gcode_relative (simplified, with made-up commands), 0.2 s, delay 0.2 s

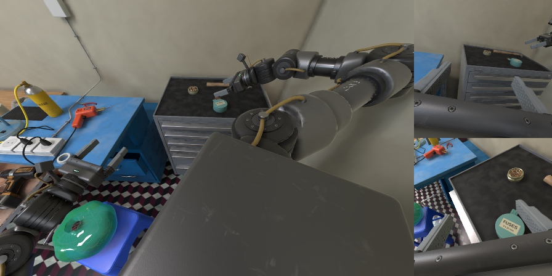R 307 -654 171, 84 3 -54, 5 -100 3, 110. L 510 -170 149, 18 -98 -3, -98 -18 -2, 107. Camera 85 -68 533, 29 -57 -76, -89 -46 0

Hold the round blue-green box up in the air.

T1 G91 G1 X-9.5 Y-16.1 Z-22.9 A0.5 B1.9 C0.5 S110.0
T2 G91 G1 X6.8 Y-19.9 Z-13.6 A-0.1 B0.3 C1.0 S104.0
